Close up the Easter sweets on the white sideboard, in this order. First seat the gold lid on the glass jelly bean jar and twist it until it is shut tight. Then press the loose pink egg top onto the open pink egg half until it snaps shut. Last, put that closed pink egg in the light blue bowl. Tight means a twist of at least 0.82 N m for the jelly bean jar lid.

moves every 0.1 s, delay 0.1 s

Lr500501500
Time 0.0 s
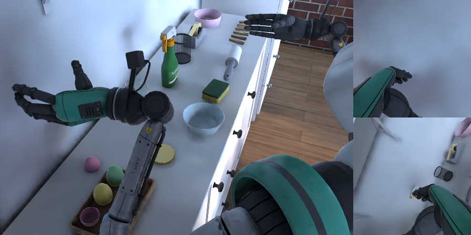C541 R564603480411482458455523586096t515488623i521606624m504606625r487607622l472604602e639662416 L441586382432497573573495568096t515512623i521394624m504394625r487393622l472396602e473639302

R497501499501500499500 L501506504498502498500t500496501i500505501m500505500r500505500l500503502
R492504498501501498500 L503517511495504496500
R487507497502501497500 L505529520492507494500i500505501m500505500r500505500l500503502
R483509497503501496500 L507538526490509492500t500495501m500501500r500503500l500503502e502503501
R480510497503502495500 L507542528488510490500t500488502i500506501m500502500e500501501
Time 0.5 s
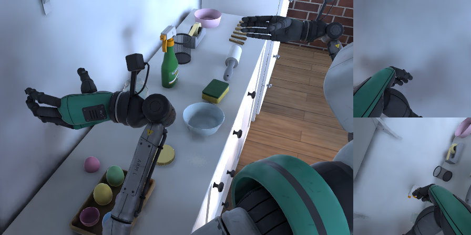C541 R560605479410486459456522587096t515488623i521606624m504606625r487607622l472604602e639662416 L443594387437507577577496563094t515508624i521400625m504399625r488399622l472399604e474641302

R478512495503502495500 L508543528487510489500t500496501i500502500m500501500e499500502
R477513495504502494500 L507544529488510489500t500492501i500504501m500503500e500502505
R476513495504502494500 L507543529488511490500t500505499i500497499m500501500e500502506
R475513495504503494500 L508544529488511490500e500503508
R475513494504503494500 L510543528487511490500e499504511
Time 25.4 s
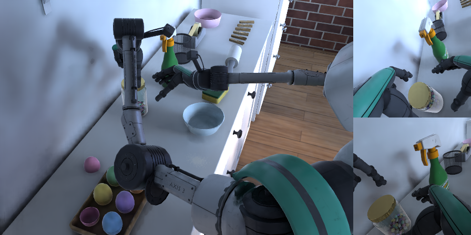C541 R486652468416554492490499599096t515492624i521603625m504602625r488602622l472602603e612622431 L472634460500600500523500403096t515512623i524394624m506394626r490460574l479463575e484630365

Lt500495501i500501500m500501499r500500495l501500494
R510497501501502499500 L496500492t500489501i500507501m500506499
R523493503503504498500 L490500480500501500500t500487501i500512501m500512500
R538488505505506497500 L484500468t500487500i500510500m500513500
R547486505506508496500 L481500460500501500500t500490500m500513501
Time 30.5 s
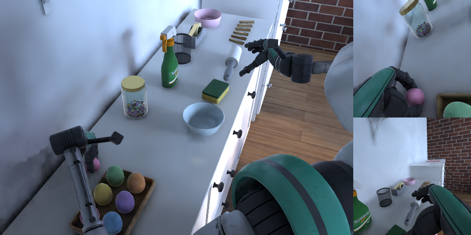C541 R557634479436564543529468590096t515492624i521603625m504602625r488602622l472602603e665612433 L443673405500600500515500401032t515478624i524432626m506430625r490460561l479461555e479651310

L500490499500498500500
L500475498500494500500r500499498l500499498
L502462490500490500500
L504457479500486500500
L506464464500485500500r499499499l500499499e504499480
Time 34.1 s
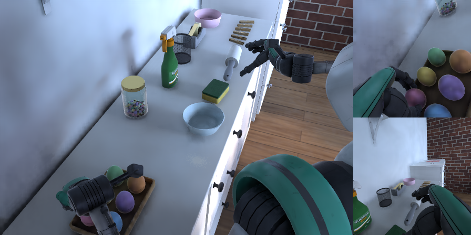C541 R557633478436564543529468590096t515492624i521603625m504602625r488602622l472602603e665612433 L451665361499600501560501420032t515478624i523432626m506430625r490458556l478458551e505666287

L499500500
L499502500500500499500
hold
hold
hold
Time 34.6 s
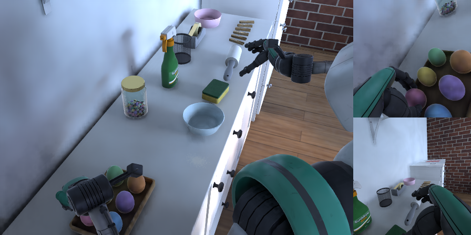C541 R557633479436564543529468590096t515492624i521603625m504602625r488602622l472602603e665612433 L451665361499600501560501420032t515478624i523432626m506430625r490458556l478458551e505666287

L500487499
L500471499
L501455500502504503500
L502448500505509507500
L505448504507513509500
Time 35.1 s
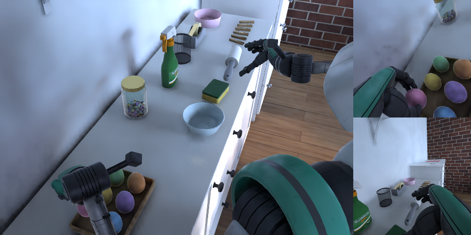C541 R557633479436564543529467590096t515492624i521603625m504602625r488602622l472602603e665612433 L451653361497600502557504418032t515478624i523432626m506430625r490458556l478458551e499663289

L509454511508514510500
L515467524508515510500
L521479536508514510500
L525489544508514510500
L527493547508514510500
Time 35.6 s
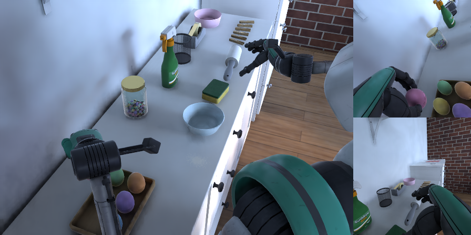C541 R557633479437564543529467590096t515492624i521603625m504602625r488602622l472602603e665612433 L457635373482597518533524409032t515478624i523432626m506430625r490458556l478458551e491659294

L527494548508514510500
L527495549508514510500
L528496548509514510500
L530497547509514510500
L533499545509515510500
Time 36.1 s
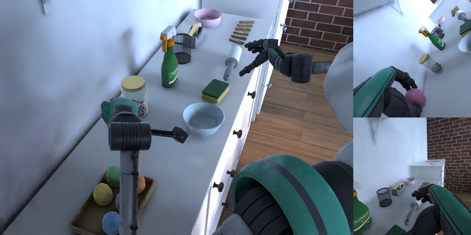C541 R557633479437564543529467590096t515492624i521603625m504602625r488602622l472602603e665612433 L471631398472589536505539408032t515478624i523432626m506430625r490458556l478458551e486657299

L534501544508515509500
L533502540502515505500
L531503535495515501500e478479528
L529504531490515498500e478476534
L529506529488514497500e483480540
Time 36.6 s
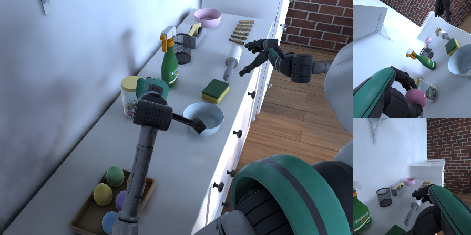C541 R557633479437564543529467590096t515492624i521603625m504602625r488602622l472602603e665612433 L487632418475586545477540411032t515478624i523432626m506430625r490458556l478458551e478650308

L530507528487514496500e491487545
L532508528487514496500e498494550
L534508527487515497500e504497551
L535510526487515497500
L535509526488515497500
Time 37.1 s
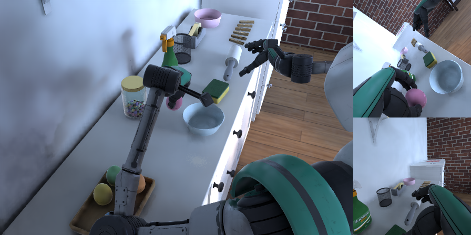C541 R557634479437564543529468590096t515492624i521603625m504602625r488602622l472602603e665612433 L504636431488595528456521413032t515478624i523432626m506430625r490458556l478458551e474644331

L535510525487514497500
L535511524487514497500
L532513523488514497500
L522519517489514497500
L511524509490512497500
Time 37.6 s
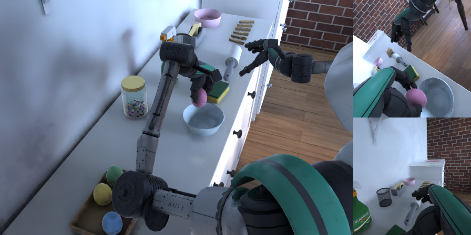C541 R557634479437564543529468590096t515492624i521603625m504602625r488602622l472602603e665612433 L522642443498600508435504424032t515478624i523432626m506430625r490458556l478458551e482642355

L504518503494507498500
hold
L500500500500500500500
hold
hold
L500511499
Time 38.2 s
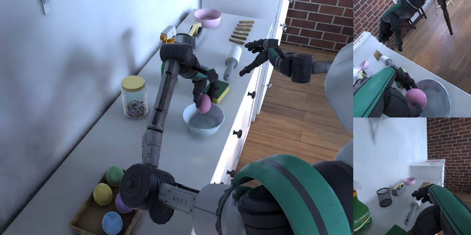C541 R557633479436564543529467590096t515492624i521603625m504602625r488602622l472602603e665612433 L524648444500600500429500430032t515478624i523432626m506430625r490458556l478458551e486642360

L500523498
L500531498
L500530499
L500526500
L500520500
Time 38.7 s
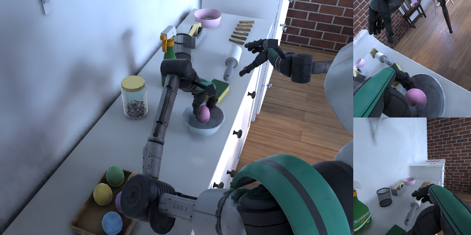C541 R557634479436564543529468590096t515492624i521603625m504602625r488602622l472602603e665612433 L524660444500600500429500430032t515478624i523432626m506430625r490458556l478458551e486647356

L500513500
L500508499
hold
hold
L500502500
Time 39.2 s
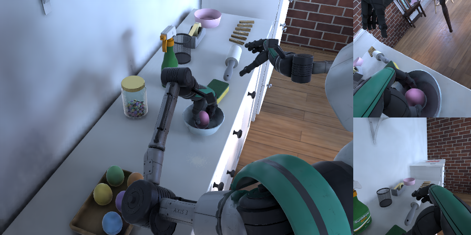C541 R557633478436564543529467590096t515492624i521603625m504602625r488602622l472602603e665612433 L524665444500600500429501430032t515478624i523432626m506430625r490458556l478458551e487649354

hold
L500500500500500500500
hold
hold
hold
L500500500
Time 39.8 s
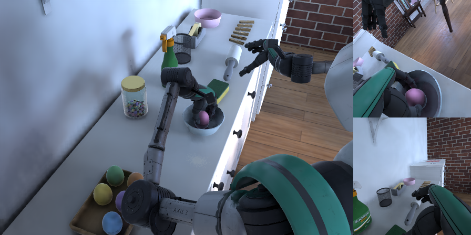C541 R557634479436564543529468590096t515492624i521603625m504602625r488602622l472602603e665612433 L524665444500600501429501430032t515478624i523432626m506430625r490458556l478458551e487649354

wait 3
Lt501480495i499510497r500499500
Lt501490498i500505499m500505498
Lt500501500i500499500m500500501r500501500
Lm500499500r500501500
Lt500501500i499498500m500498500
Lt500501500i500498500m500498500
Lt500503500i500497500m500496500
Lt500509500i500489500m500491500r500501504l500501501
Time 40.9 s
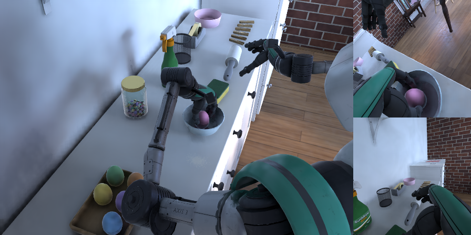C541 R557634479436564543529468590096t515492624i521603625m504602625r488602622l472602603e665612433 L524665444500600500429501430038t515481624i523429626m506427626r490458556l478458551e487649354

Lt500510500i500488500m500490500l501502505
Lt500506500r500501507l500502504
Lr500501505l501502506
Lr500500504
Lr500500502l501501504
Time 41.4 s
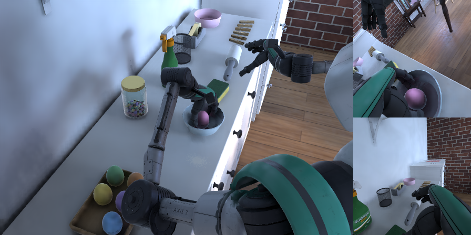C541 R557633479436564543529468590096t515492624i521603625m504602625r488602622l472602603e665612433 L524665444500600500429501430057t515490624i523417626m506417626r490460563l478461556e487649354

L500492499r500500502
L500480499
L501468498501500500500
L502461495503500501500r500500501
L501463493507500501500
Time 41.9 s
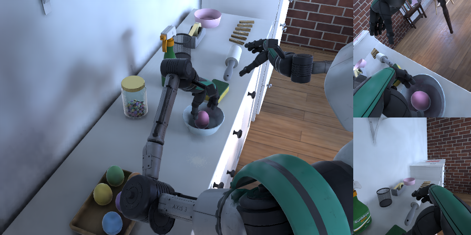C541 R557634479436564543529468590096t515492624i521603625m504602625r488602622l472602603e665612433 L524656443500600501429501430057t515489624i523417626m506417626r490460565l479461559e486647355

L501472492513500502500
L501481491517500502500
L501483491519500502500
L501483491519501502500
L502483490518501503500
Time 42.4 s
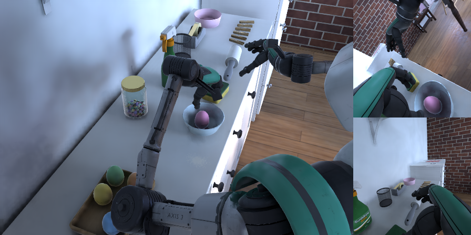C541 R557634479436564543529468590096t515492624i521603625m504602625r488602622l472602603e665612433 L524643440497596527429517432057t515489624i523417626m506417626r490460566l479461559e482647349

L502484490518500503500
L502484490518500502500
L501484490519500502500
L501484490519500503500
L502485490519501503500
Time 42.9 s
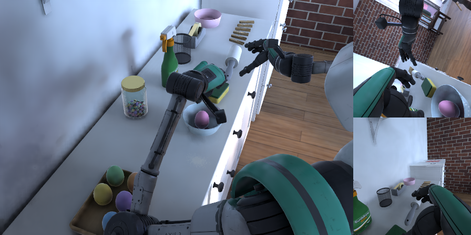C541 R557634479436564543529468590096t515492624i521603625m504602625r488602622l472602603e665612433 L524634436493582557428535440057t515489624i523417626m506417626r490460566l479461559e480651336

L502485490518501502500
L501488492514500502500
hold
hold
hold
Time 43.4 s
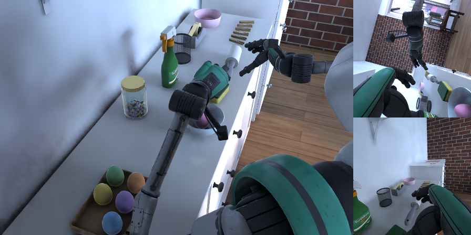C541 R557633478436564543529467590096t515492624i521603625m504602625r488602622l472602603e665612433 L525628433491567574426545450057t515489624i523417626m506417626r490460566l479461559e480654325

hold
hold
hold
hold
hold
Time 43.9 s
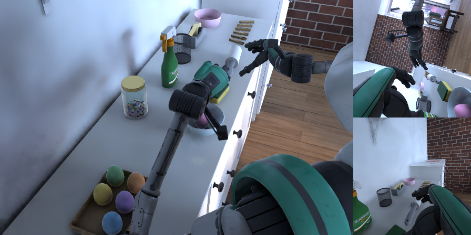C541 R557633479436564543529467590096t515492624i521603625m504602625r488602622l472602603e665612433 L525628434491567574426545450057t515489624i523417626m506417626r490460566l479461559e480654326

hold
hold
hold
hold
hold
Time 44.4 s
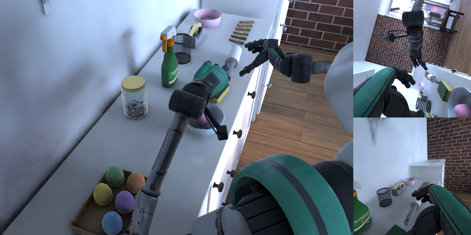C541 R557634479436564543529468590096t515492624i521603625m504602625r488602622l472602603e665612433 L525628434491567574426545450057t515489624i523417626m506417626r490460566l479461559e480654326

done
